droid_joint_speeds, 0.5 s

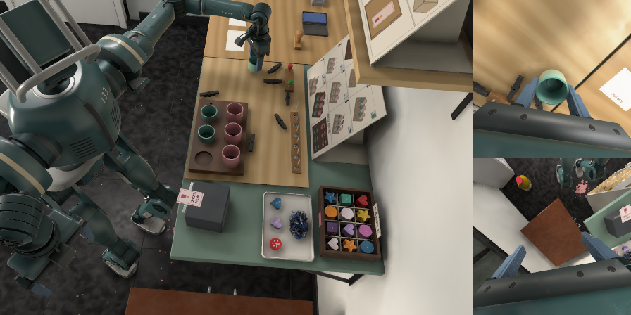R joints -8 131 34 99 -45 101 -151, 356 -322 317, 0 0 -100, 0 100 0, 110. L joints 81 99 -79 88 -89 92 -142, 310 619 58, 0 0 -100, -76 65 0, 54. Torso joints 370. Base. Camera 719 -362 1031, -23 49 -84, 88 48 4

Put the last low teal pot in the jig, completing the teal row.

[0.00, 0.00, 0.00, 0.00, 0.00, 0.00, 0.00, 0.00, 0.26, -0.06, 0.11, 0.61, 0.09, 0.35, 0.68, 0.56, 0.000, 0.000, 0.000, 0.000]
